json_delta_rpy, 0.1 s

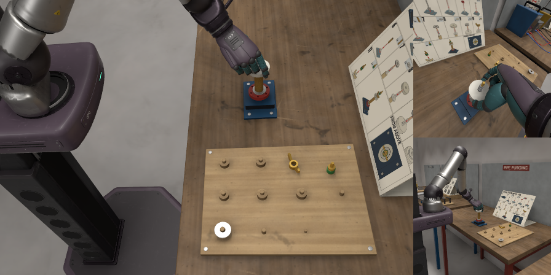R 528 181 981, 31 18 -93, 52 -86 0, 35, tips 15 11 124, 15 78 125, 7 45 63, -10 43 56, -22 42 51. Base. Camera 519 -558 1689, -13 59 -80, 99 5 -13

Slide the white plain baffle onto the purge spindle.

{"arm": {"grip": 0.21, "thumb": {"thumb_x": 0.2, "thumb_y": -8.9, "thumb_z": 2.0}, "index": {"index_x": -1.6, "index_y": 9.3, "index_z": 2.1}}}
